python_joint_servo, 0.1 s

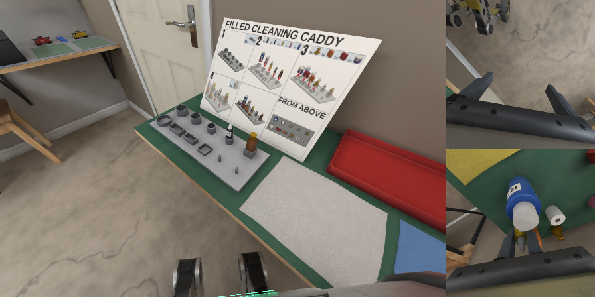R joints 101 133 -78 53 78 -82 -20, -81 -800 48, 16 -30 -94, 88 47 0, 22. L joints -64 82 91 122 102 -115 27, 272 419 135, 0 0 -100, 0 100 0, 110. Torso joints 274. Base. Head -5 48. Camera 119 -7 346, 67 -6 -74, -9 -100 0
right.servo_j([1.768, 2.317, -1.369, 0.930, 1.368, -1.437, -0.351])
right.gripper.move(0.022)
left.servo_j([-1.111, 1.438, 1.590, 2.130, 1.785, -2.003, 0.473])
left.gripper.move(0.110)
torso.move(0.274)
base.move(0.000, 0.000, 0.000)
head.move(-0.086, 0.837)

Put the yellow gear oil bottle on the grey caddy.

right.servo_j([1.732, 2.310, -1.328, 0.927, 1.375, -1.463, -0.348])
right.gripper.move(0.018)
left.servo_j([-1.111, 1.438, 1.590, 2.130, 1.785, -2.002, 0.472])
